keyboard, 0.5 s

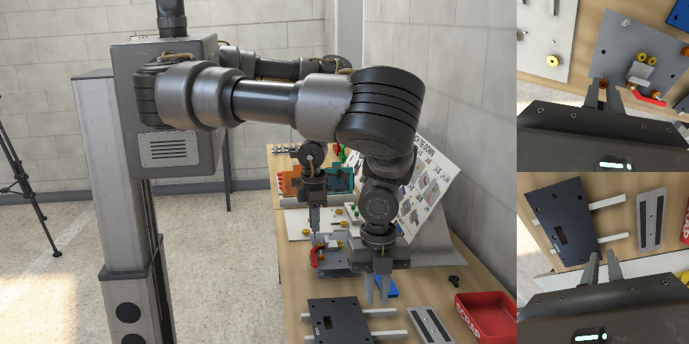R 202 542 792, 0 100 0, 100 0 1, 16. L 121 554 1162, 0 100 0, 10 0 -99, 15. Base. Camera 637, -2 32 95, 100 6 0

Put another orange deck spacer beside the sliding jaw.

L> f12 x15
